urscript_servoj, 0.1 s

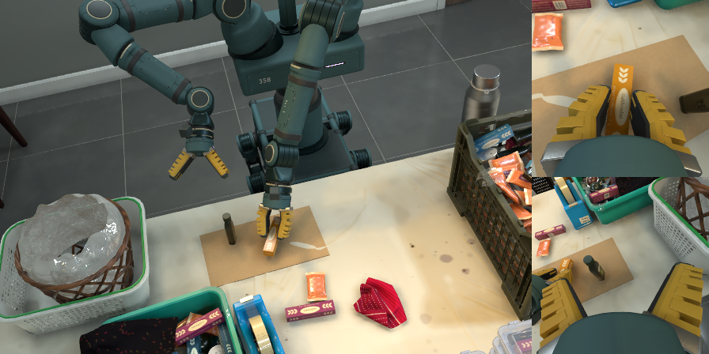R joints 75 57 60 130 19 -57 103, 543 -359 161, 80 -23 -56, -27 -96 1, 87. L joints -30 83 -5 73 -141 18 -45, 664 -210 38, 65 -33 -69, -45 -89 0, 23. Torso joints 112. Camera 1559 -279 1164, -69 6 -72, 20 97 -12
servoj([1.3106, 0.9877, 1.0427, 2.2707, 0.3274, -0.9911, 1.8018]) # right
rq_move(0) # right
servoj([-0.5235, 1.4521, -0.0830, 1.2772, -2.4672, 0.3104, -0.7771]) # left
rq_move(188) # left
set_torso([0.112])

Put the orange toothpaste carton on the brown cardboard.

servoj([-0.5040, 1.4856, -0.0666, 1.2477, -2.4924, 0.3201, -0.7723]) # left
rq_move(207) # left
